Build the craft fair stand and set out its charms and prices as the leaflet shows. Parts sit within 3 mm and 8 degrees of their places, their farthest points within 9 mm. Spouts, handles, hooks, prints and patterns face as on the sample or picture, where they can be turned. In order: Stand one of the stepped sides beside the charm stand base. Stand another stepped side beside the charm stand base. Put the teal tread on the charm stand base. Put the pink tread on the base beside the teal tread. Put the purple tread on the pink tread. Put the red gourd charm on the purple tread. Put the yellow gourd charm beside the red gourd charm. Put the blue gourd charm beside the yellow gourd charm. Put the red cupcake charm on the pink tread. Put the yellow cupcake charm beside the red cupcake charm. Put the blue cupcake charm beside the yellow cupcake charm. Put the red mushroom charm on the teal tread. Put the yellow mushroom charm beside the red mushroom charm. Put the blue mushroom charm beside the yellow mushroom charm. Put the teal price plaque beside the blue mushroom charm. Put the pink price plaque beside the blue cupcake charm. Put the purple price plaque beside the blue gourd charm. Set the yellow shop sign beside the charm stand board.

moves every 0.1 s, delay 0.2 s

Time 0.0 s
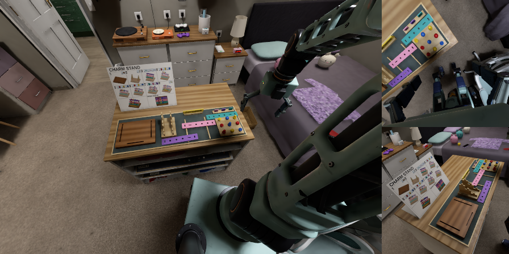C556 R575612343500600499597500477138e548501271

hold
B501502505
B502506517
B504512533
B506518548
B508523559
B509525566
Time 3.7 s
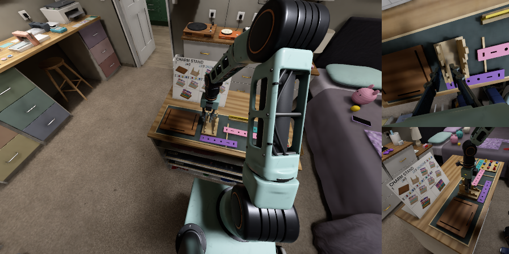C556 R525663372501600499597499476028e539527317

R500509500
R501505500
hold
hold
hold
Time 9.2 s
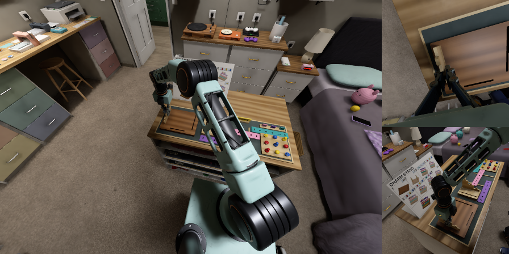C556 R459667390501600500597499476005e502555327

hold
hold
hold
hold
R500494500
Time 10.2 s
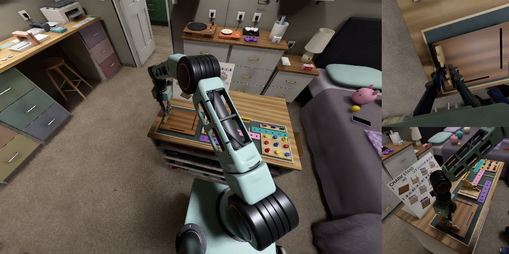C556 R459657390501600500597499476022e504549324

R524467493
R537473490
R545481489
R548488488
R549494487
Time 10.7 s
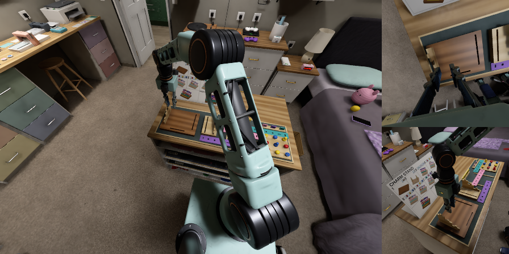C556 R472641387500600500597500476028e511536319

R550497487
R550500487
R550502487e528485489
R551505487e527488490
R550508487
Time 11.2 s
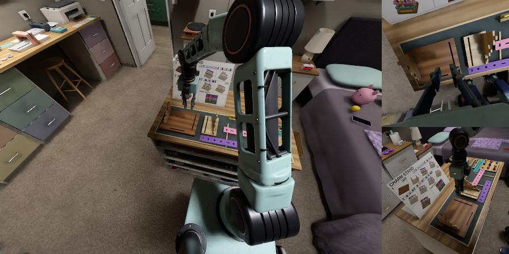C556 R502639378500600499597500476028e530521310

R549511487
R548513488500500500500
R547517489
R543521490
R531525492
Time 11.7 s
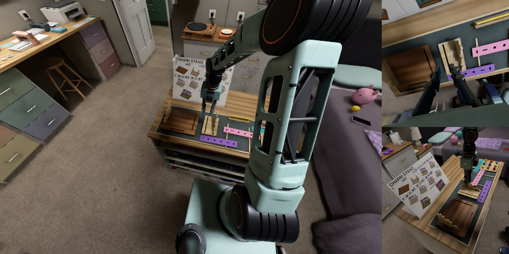C556 R529646371499600500597501476028e542518307

R519528495
R509530498
R503531500
R500525500
R499518500
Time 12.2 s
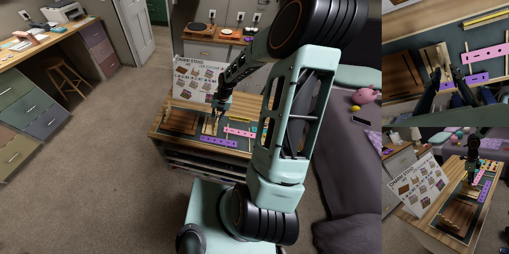C556 R539659369499600499597500476028e546522311

R500512500
R500509500
R500504500
hold
hold
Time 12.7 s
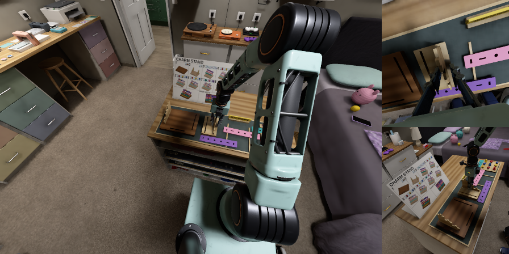C556 R539668369500600499597500476028e546527316

R500500500500500500472
hold
hold
hold
hold
hold
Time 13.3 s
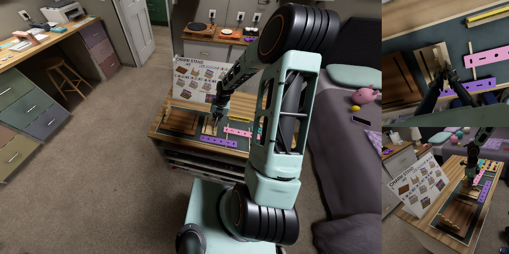C556 R539668369500600499597500476006e546527317

R500497500
R500491500
R500482500
R499473500
R493471502
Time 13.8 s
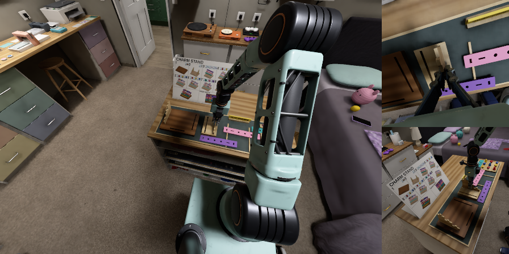C556 R539666369500600499597500476005e546526316

R482475505
R467483509
R455491513
R450498515
R450506514
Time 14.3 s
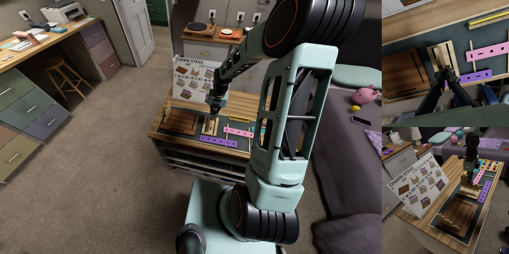C556 R531653371500600499597500476005e542521310

R457513512
R468519509
R482519505
R493515502
R499508501
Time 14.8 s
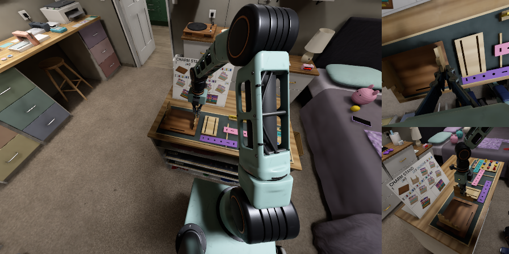C556 R506658378500600499597499476005e528530318

hold
hold
R500500500
hold
R500501500
R500503500500499499500
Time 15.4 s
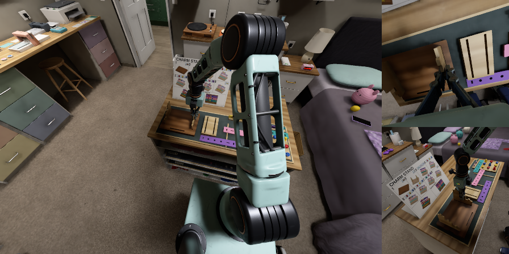C556 R505662379500600499597500476005e528531319

R500504500
R500505500
R500504499
R499503499
R499502500
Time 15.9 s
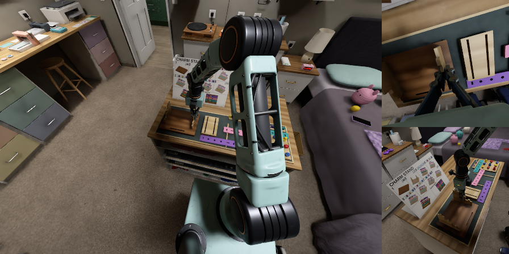C556 R505664378501600499597499476005e527532320

R500503501
R500505501
R500508500
R500510500
R500511500
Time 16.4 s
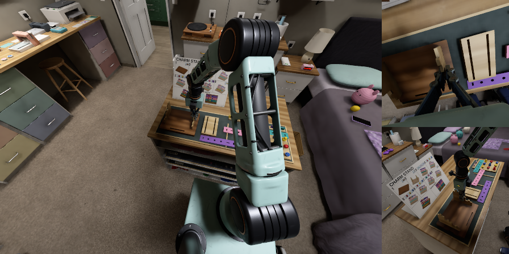C556 R505665379501600499597499476005e527533321

R500510500
hold
hold
R500504500
R500501500499500500516
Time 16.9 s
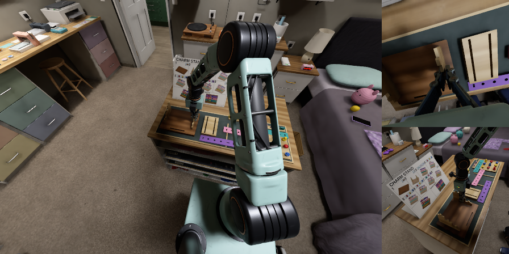C556 R505667379501600499597499476005e526534322

R500500500
hold
R500500499500500500500
hold
hold
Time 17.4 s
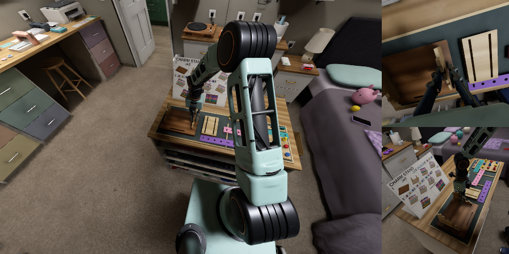C556 R505667379501600499597499476022e527534322

hold
R500494500
R500486500e505493495
R500474500
R501463500
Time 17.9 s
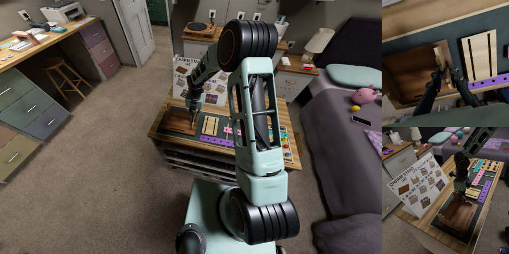C556 R505665378501600499597499476022e527533321

R505456499500502500500
R513456498500505500527
R526464497500510500500
R537474496499514500500
R540485495499516500500
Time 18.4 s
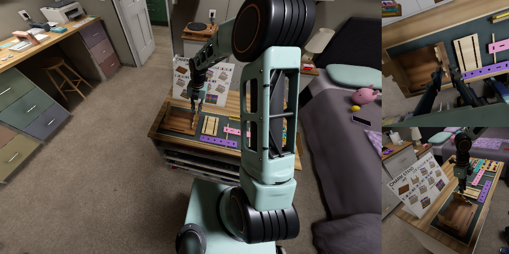C556 R509644378501600500596499471025e531523312

R538492496500517500500
R537497495500518500500
R537500496500518500500
R538503495500518500500
R538504495500518499500
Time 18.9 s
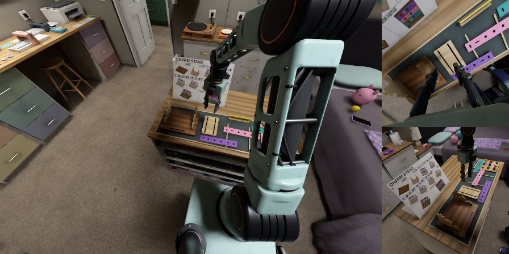C556 R530638375500600499582499442049e538516305

R537505495499518500500
R537507496500518500500
R537508496500517500500
R536509495500517500500
R537510496500518499500
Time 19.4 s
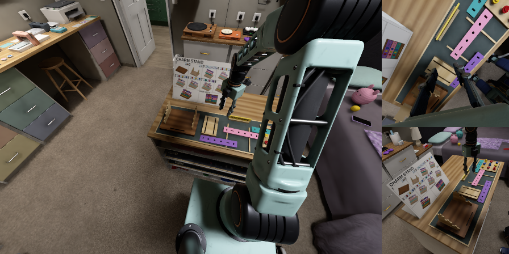C556 R553641372500600499554499416049e545516304

R536510496500518499500
R536510496500518500500
R537512495500518500500
R537513495500518500500
R536513495500518500500
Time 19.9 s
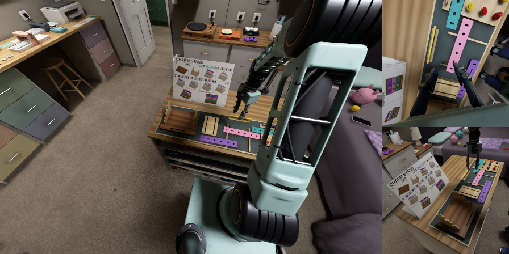C556 R573647370500600499522499403049e551519307

R536514495500518499500
R537515496501518499500
R539518496501517500500e521514507
R542521494500515500500e524517508
R538521495500511500500e522517508
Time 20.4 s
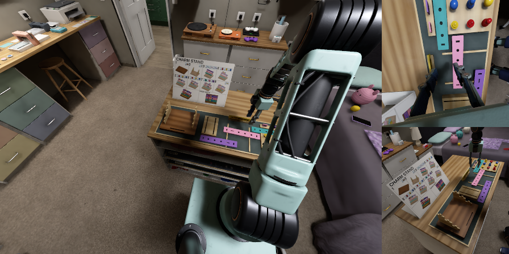C556 R591654367499600499491499400049e558524311

R531519496500507499500
R522517497
R514514498501501499500
R507511500
R502509500500500500500
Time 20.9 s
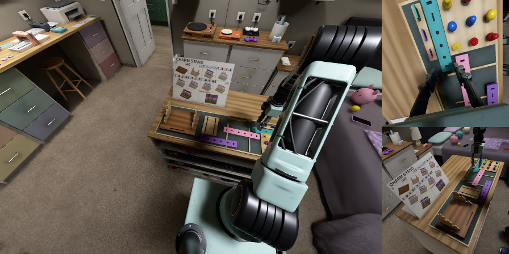C556 R609665365499600499476499403049e570534315

R500505500
hold
hold
hold
R500504500
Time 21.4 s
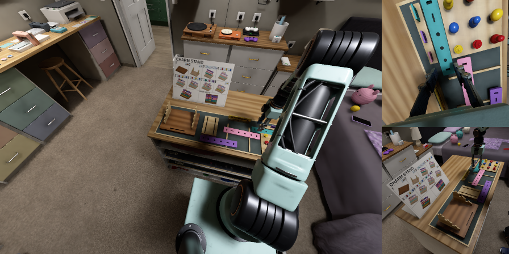C556 R609668365499600499476499403049e571536316

R500509500
R500512500
R499513500
R500510500
R500507499
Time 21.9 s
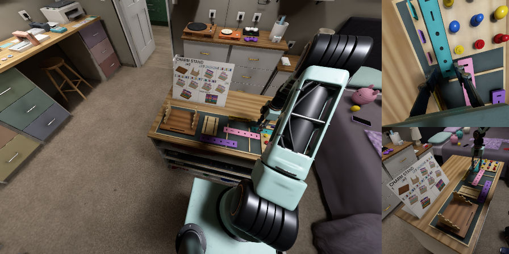C556 R609673365499600499476499403049e572539318

R499504498
R499502497
R499502497
R500504499
R500505500
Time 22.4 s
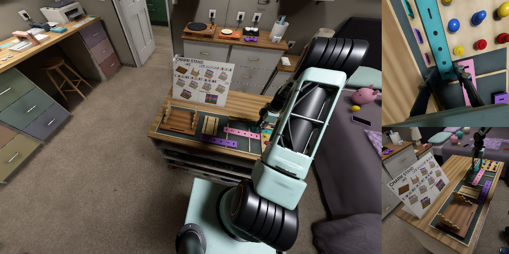C556 R609675364499600499476499403049e572539318

R500503500
hold
R500501500500500500460
R500501500500500500460
R500500500500500500460
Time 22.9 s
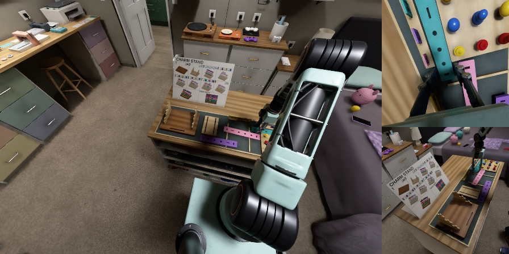C556 R609676364499600499476499403049e572540319

R500500500500500500490
R500500500500500500490
R500500500500500500490
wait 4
R500496500
R500491500
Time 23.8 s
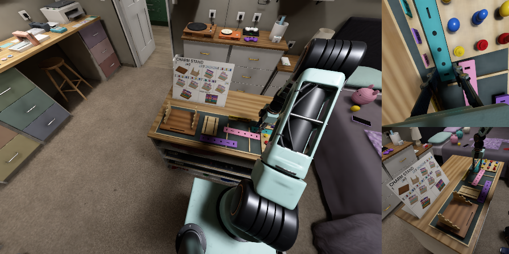C556 R609676364499600499476499403041e572540319

R500486500
R500485500
R499488500
R500491500
hold
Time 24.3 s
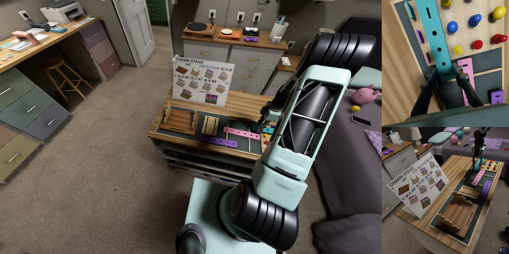C556 R609670364499600499476499403041e571536317

hold
hold
hold
R497497501
R493494502
R482492504
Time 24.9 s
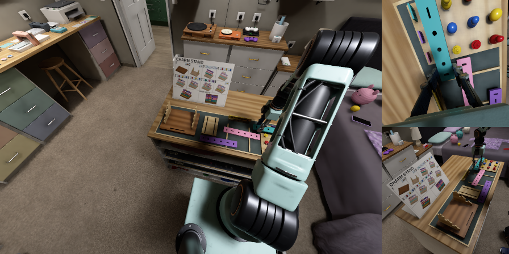C556 R608669364499600499476499403041e570535316

R471492506
R460493508
R453494510
R451495511
R450496512
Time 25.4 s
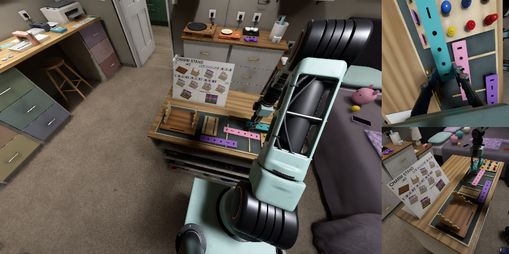C556 R594665367500600499476499403041e563531316

R449497511
R450498510
R450498511
R451499512
R450500512
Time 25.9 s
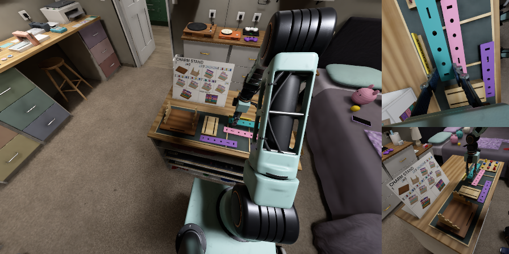C556 R566663373500600499476499403041e546528318

R450501511e477503502
R450502511
R451503511
R453505510
R459507508
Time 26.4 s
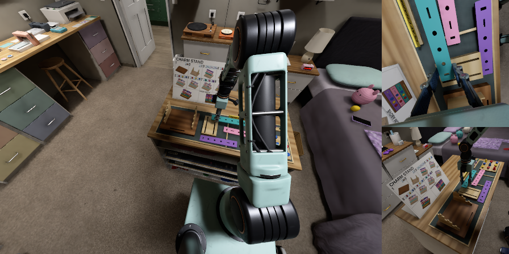C556 R539663379500600499476499403041e532530319

R469510507
R479512505
R490511502
R497508501
R500504500
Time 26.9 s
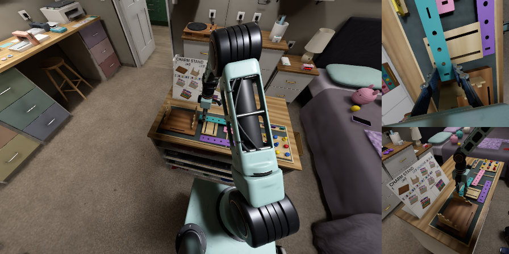C556 R522669383500600499476499403041e521535322

hold
hold
R500500500
hold
R500500500500500500515
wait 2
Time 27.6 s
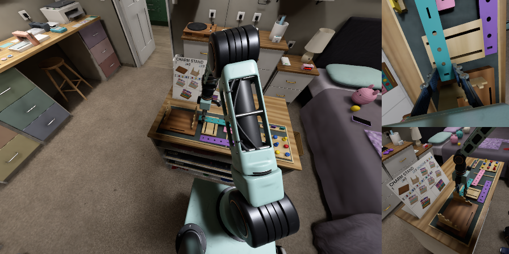C556 R521670383500600499476499403042e521537323

hold
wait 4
R503499499
R507498498
R515497496
R522498494
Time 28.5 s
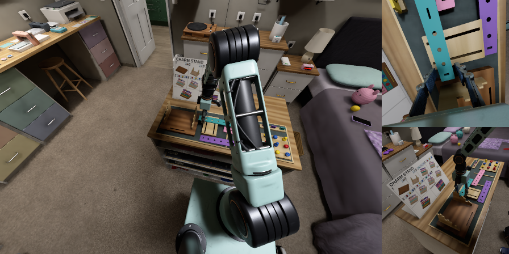C556 R522670383500600499476499403056e522536322

R526499493
R527499494
R525501494
R521502495
R515503496
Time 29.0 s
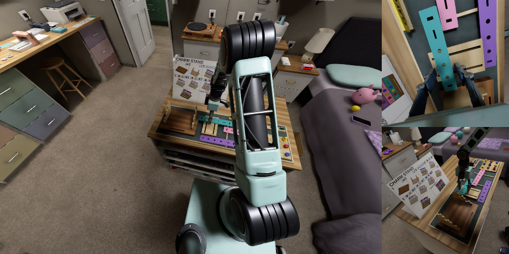C556 R535669380500600499476499403056e529533322

R509503497
R504502499
hold
hold
R500500500
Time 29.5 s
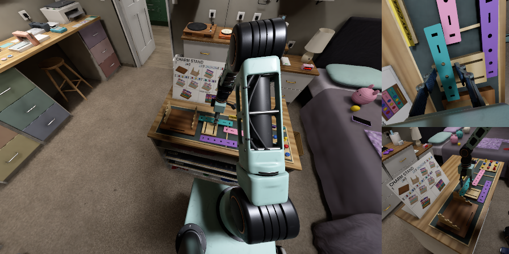C556 R541670378500600499476499403056e532533322

R500500500500500500460
R500500500500500500460
R500500500500500500460
R500500500500500500460
R500500500500500500490
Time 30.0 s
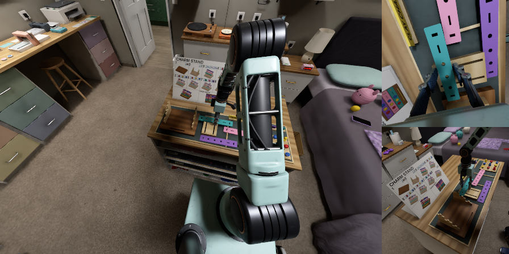C556 R541670378500600499476499403042e532533322

R500500500500500500490
R500500500500500500490
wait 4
R500494500
R500486500
R500473500
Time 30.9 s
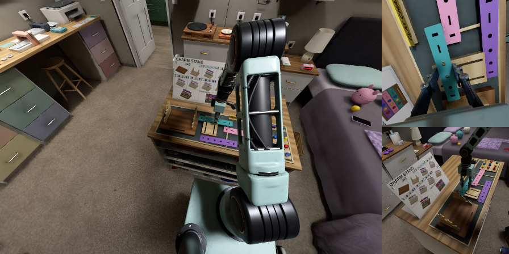C556 R541670378500600499476499403041e532533322

R499462500
R496453499
R492449499
R483451498
R473456498
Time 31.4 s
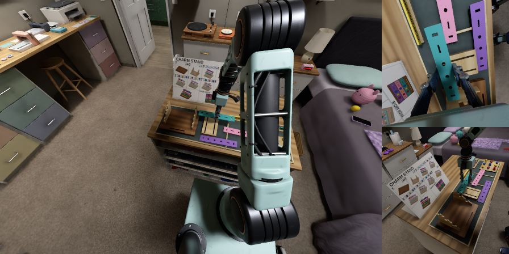C556 R540654378500600500476500403041e531524314

R462468497
R453480496
R448494496
R447505495
R448514496
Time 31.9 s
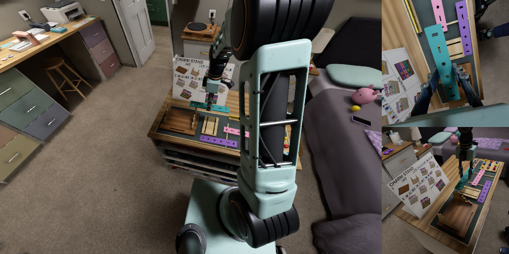C556 R520633377500600499476499403041e522516302

R449519496
R451524496
R454527496
R460529497
R466530497
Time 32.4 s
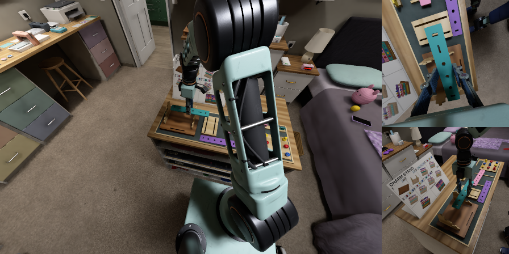C556 R495641374501600499476499403041e511521305

R478528498e490515510
R489525499
R497518500
R499512500
R500506500
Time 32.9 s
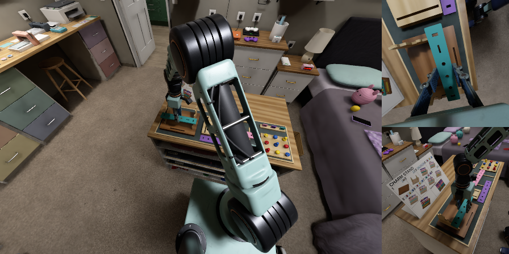C556 R480657373501600499476499403041e502530310

hold
hold
hold
R500501500500499500500
R499503500
R499504500
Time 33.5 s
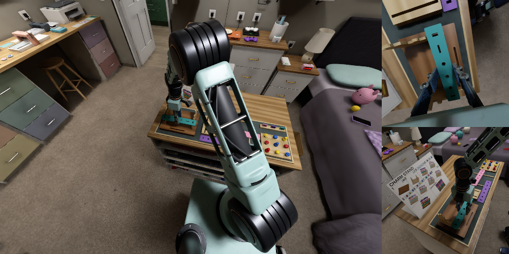C556 R479660373500600499476499403041e502532311

R500505500
R500506500
R500507500
R500508500
R500509500
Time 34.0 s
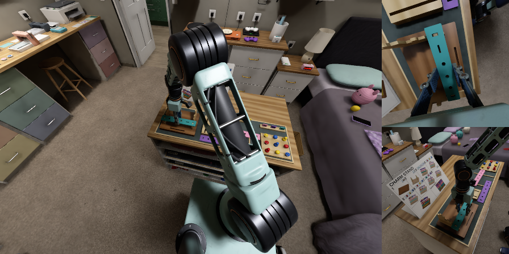C556 R479663373500600499477499403041e501533313

R500510500
R500512500
R500511499
hold
hold
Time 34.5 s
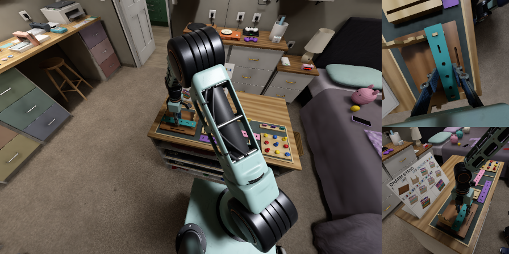C556 R479665374500600499476499403041e500535314

R500505499
R500501499500500500515
R500500499
hold
hold
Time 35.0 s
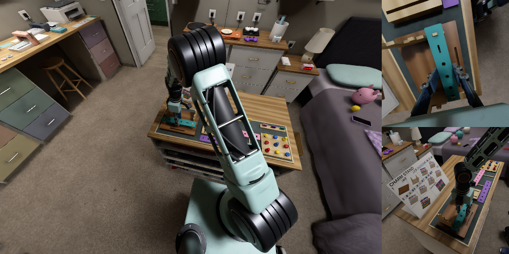C556 R479664373500600499476499403043e501534313

hold
hold
R500494500
R501487500
R506479499
R513473498500500500503
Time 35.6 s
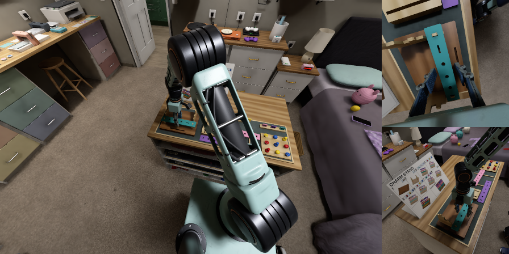C556 R479663373500600499476499403056e501534312

R527474496
R540479494
R548487493499501500500
R551493492
R552498492
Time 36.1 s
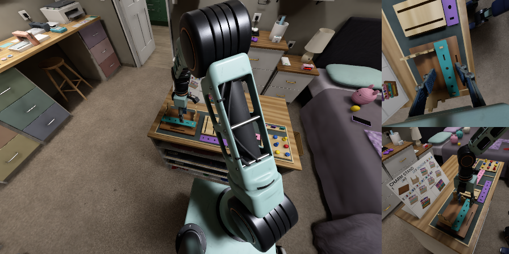C556 R493650371500600500476500403059e512522306

R551501492
R551503492500501499500
R551504491
R552505491
R552507492499501500500
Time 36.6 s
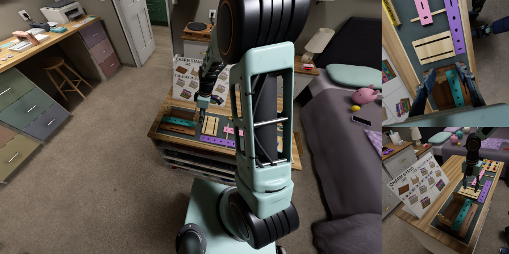C556 R521650366500600500475500403059e525517304

R552508492
R551509492500501499500
R550509492
R551510492500501499500
R550512492
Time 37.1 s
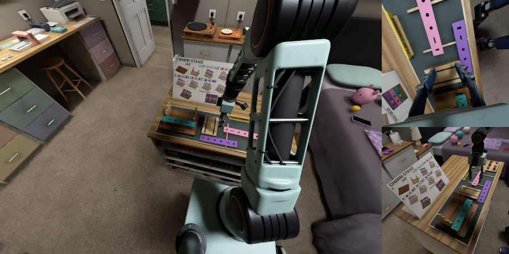C556 R550654361500600499474499404059e538517306

R547513493
R541511494
R534510494
R524510496
R516509498e513506504
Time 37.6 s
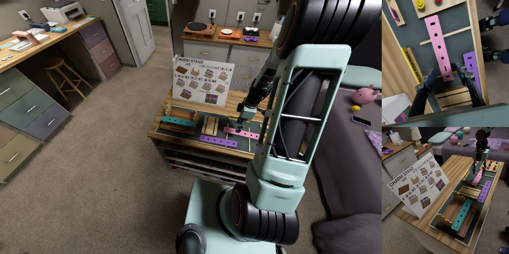C556 R575660357500600499473499404059e551521310

R508508499
R503507499500501500500
hold
hold
R500500500
